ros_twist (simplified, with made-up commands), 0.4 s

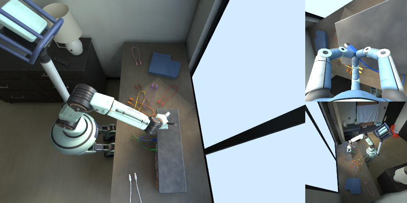R 562 -110 269, 46 34 -82, -66 -49 -57, 6, tips 0 -14 130, 9 4 133, -9 3 133. Base. Camera 369 -411 1208, 13 43 -89, 98 -20 5

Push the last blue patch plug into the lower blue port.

twist: {linear: {x: 0.000, y: 0.000, z: 0.004}, angular: {x: 0.00, y: 0.00, z: 0.00}}
gripper: {position: 0.000}
thumb: {thumb_x: 0.000, thumb_y: 0.007, thumb_z: -0.004}
index: {index_x: -0.011, index_y: -0.005, index_z: -0.009}
middle: {middle_x: 0.010, middle_y: -0.006, middle_z: -0.009}
cmd_vel: {linear: {x: 0.000, y: 0.000}, angular: {z: 0.000}}
